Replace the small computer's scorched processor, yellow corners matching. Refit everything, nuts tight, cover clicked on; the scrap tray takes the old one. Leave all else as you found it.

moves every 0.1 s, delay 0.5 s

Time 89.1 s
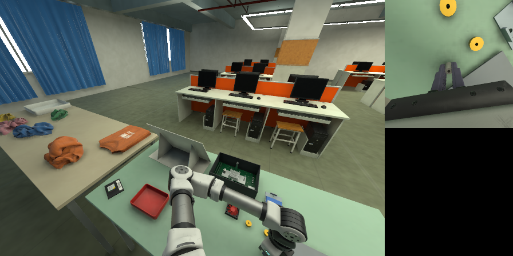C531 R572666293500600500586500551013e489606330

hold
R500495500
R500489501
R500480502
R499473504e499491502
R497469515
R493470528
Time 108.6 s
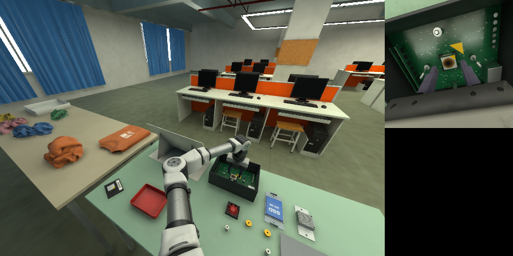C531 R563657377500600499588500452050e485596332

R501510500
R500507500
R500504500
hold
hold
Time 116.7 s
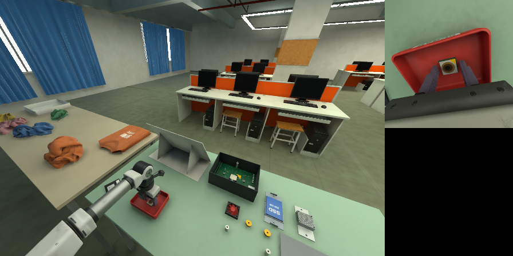C531 R449666343500600499588499452047e416600259

R467482510499505500500
R455488513499507500500
R447494516500509500500e500495503
R444497517500509500500e501498506
R443500517500509500500e502499510
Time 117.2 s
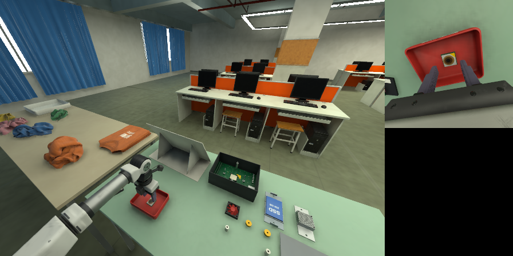C531 R448656343500600500587500451050e415594259

R443503517500509501500e503498514
R443506517500509501500e505502518
R446506516500509501500e506501524
R453507514500509501500
R462508511500508501500
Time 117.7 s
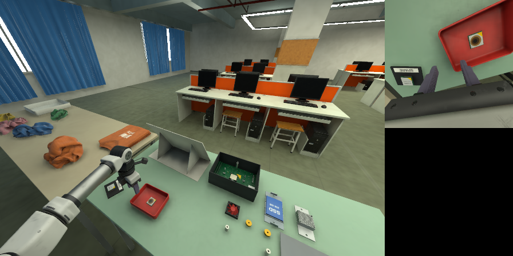C531 R425650350501600499581499441050e415590260

R474507508500506501500
R485506505501504501500
R493503502
hold
hold
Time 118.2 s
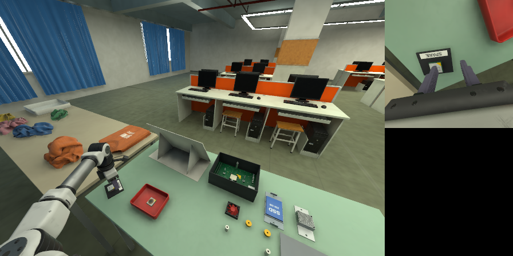C531 R397653358501600499570498429050e418590271

hold
R499505502
R498510503499501500500
R497515503
R497517503
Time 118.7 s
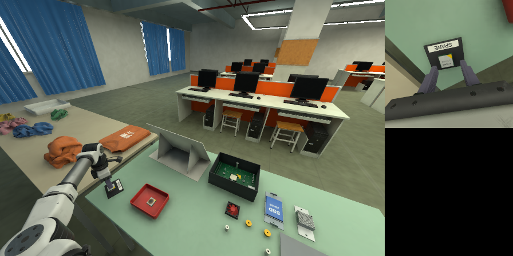C531 R389655360500600499566499424050e419591275

R498516502
R499513501500500500494
R499508500
R500504500
hold
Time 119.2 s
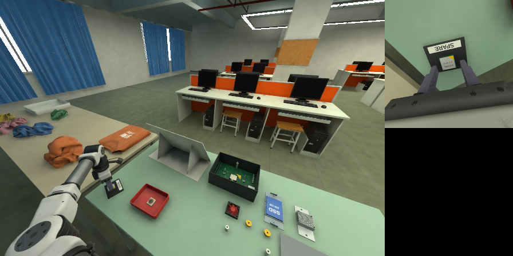C531 R388659361500600498565499424050e420592277

R500501500500500500494
hold
R500500500500500500494
hold
R500500500500500500494
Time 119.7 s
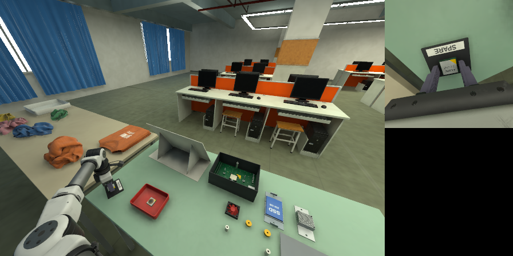C531 R388664361500600498565499424044e421595279

hold
R500500500500500500494
hold
R500499500
R500495500
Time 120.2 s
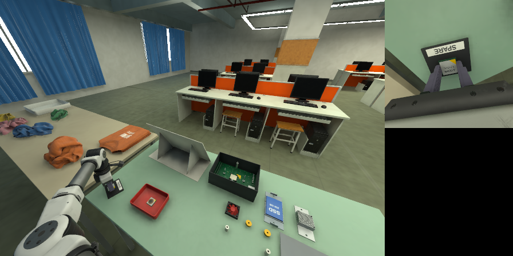C531 R388664361500600498565499424033e421595279

R502490499
R508484497
R516480493
R529480489
R540481485500499499500
R548483482500498499500
R552484481500497499500
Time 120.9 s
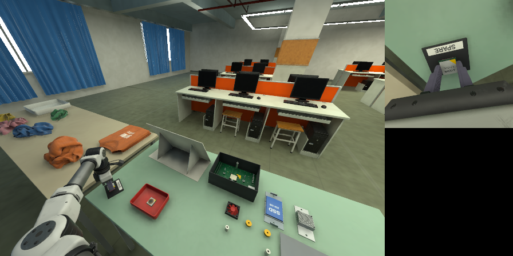C531 R389662361500600498565499424033e421594278

R554486482500497500500e495497478
R555487483500496500500e497500485
R556489483499496499500
R557489484499496499500
R557490485499496499500
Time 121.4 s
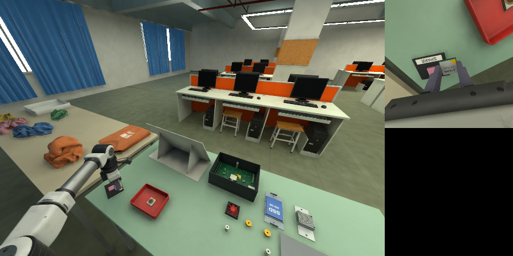C531 R407652354500600499566500425033e416589266

R557490487500497499500
R558491488500497499500
R558491489500496499500
R558491491500496500500
R559491493499496500500
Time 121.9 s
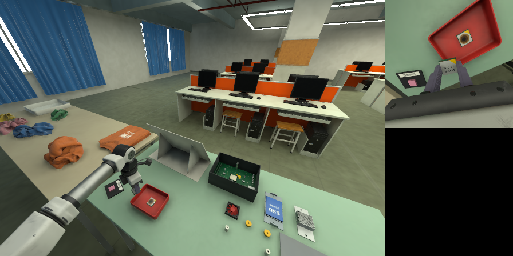C531 R435646345499600499571500430033e414588258

R559492495499497499500e509498533
R559492497500497499500e511499536
R559493499500496499500e514498540
R559493501500496500500e518497544
R559494503500496499500
